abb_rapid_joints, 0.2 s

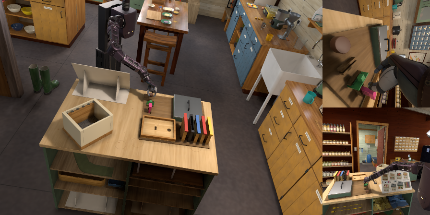R joints 75 51 -104 79 21 -34 28, 634 -334 92, 38 -56 -74, 83 56 0, 17, tips 12 19 104, 13 60 105, 5 37 62, -8 34 56, -18 33 50. Torso joints 764. Base. Camera 1388 -1683 1327, -33 68 -65, 82 55 17
MoveAbsJ [75.1,51.3,-103.8,78.7,20.9,-33.5,27.7], vmax, fine, tool0;
g_MoveTo 16.5;
Set_thumb [12.5,19.1,104.2];
Set_index [12.8,59.6,105.4];
Set_middle [5.1,36.9,61.9];
Set_ring [-8.0,34.0,55.6];
Set_little [-17.9,32.9,49.8];
Set_torso [763.6];
Set_base [0.0,0.0,0.0];

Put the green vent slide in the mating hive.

MoveAbsJ [74.3,50.6,-103.3,77.7,20.6,-33.9,28.4], vmax, fine, tool0;
Set_thumb [12.6,19.0,104.2];
Set_index [12.6,59.5,105.4];
Set_middle [5.0,37.1,61.6];
Set_ring [-8.0,34.1,55.3];
Set_little [-17.7,32.9,49.8];
Set_base [-0.1,0.1,0.0];
